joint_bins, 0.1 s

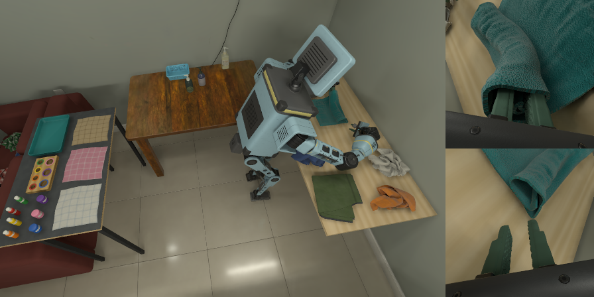R joints 85 25 -69 68 -71 59 -134, 594 -36 882, 1 78 -62, 37 58 73, 21. L joints 83 44 -64 54 -57 79 -162, 589 293 873, 0 -79 -62, -35 58 -74, 13. Torso joints 439. Base. Camera -406 -939 2207, 5 55 -83, 99 -14 -4

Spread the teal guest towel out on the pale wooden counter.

130 128 126 128 129 129 137 61 128 128 128 128 128 128 128 31 128 128 128 128
